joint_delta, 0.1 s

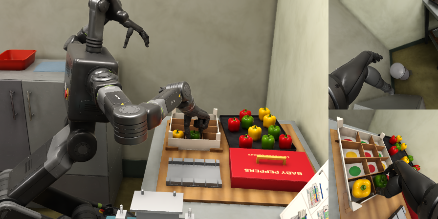R joints 103 91 -93 139 73 -58 30, 377 -282 864, 0 0 -100, 91 40 0, 27, tips 16 18 124, 14 74 125, 6 45 63, -10 43 56, -22 42 51. L joints -44 80 102 123 96 -99 24, 323 432 1051, 0 0 -100, -100 0 0, 96, tips 15 12 123, 21 -106 124, 4 -106 125, -13 -107 122, -28 -104 102. Torso joints 184. Base. Camera -146 -1572 1517, 28 89 -37, 96 -29 1

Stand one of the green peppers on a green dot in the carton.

R499502500500500501498485t501505500i501496500m500500500r500500500l500500500 B500500500
